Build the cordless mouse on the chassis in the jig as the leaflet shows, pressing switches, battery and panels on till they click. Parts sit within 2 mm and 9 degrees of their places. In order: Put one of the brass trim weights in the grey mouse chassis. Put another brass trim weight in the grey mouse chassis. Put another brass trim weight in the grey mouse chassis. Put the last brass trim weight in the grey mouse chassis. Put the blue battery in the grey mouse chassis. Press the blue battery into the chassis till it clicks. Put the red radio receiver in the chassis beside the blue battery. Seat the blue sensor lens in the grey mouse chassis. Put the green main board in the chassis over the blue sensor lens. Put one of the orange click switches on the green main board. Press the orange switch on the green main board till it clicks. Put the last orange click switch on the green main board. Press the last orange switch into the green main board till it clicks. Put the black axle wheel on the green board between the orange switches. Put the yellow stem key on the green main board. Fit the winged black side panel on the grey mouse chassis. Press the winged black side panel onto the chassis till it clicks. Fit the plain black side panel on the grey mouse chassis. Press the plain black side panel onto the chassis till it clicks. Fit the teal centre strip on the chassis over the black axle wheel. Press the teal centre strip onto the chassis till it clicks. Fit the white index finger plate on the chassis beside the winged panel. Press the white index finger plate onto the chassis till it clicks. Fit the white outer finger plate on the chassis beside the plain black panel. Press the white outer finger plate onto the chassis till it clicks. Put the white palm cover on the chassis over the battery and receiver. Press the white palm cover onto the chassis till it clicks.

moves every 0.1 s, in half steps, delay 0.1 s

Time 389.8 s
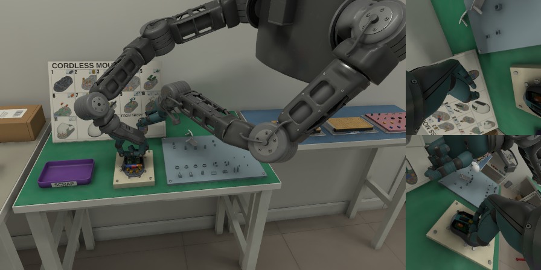C530 R450636451498600506598501522004t517532607i518559608m507543574r490541566e463553512 L450625486414551501471454416002t515466625i516440625m506456574r490459566e547590406

Ri500498499m500500498r500500498
Ri500496499
Rm500500497r500500497
Rt500501500
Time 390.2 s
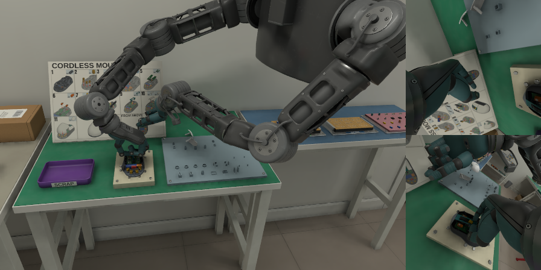C530 R450636451498600506598501521004t517532606i518559608m507543572r490541564e463553512 L450625486414551501471454416002t515466625i516440625m506456574r490459566e547591406

Ri500498499
hold
hold
R500486500
R500472500
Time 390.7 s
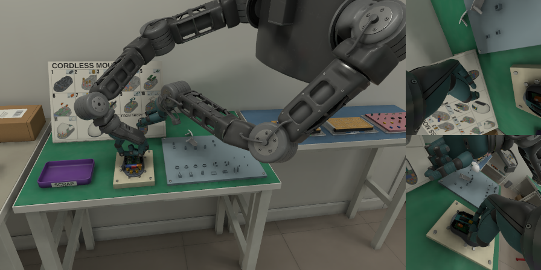C530 R450636451497600506598501521003t517533606i518559608m507543571r490541563e463553512 L450625486414551501471454416002t515466625i516440625m506456574r490459566e547591406

R499474497501500498500e494484501
R502488497502500497500
R504496498
hold
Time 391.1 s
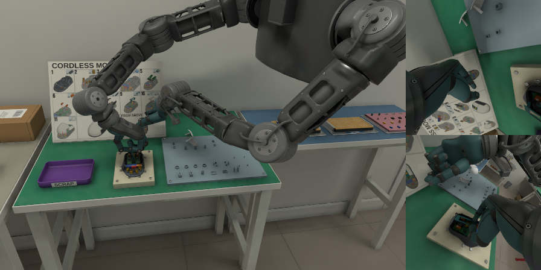C530 R450632451498600506598500521003t517533606i518559608m507543571r490541563e462551512 L449625486414551502471454416002t515466625i516440625m506456574r490459566e547590406

hold
hold
hold
hold
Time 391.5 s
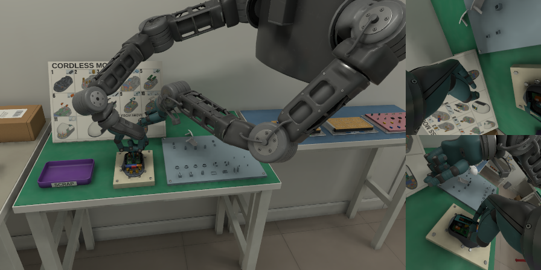C530 R451632451499600506598500521003t517533606i518559608m507543571r490541563e462551512 L449625486414551501471454416002t515466625i516440625m506456574r490459566e547590406

R501502503500502507500
R501504503499502513500
hold
hold
